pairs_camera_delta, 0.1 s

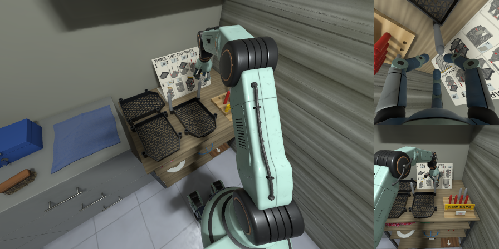R 98 -302 795, 4 30 95, -60 -75 27, 35, tips 0 -25 147, 22 13 147, -22 13 147. Base. Camera 691, 0 -57 -82

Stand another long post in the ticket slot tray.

position x=+41 y=-19 z=-13 rotation rx=+0.5 ry=+0.6 rz=+0.8 grip=-1 thumb thumb_x=+0 thumb_y=+0 thumb_z=+0 index index_x=+0 index_y=+0 index_z=+0 middle middle_x=+0 middle_y=+0 middle_z=+0
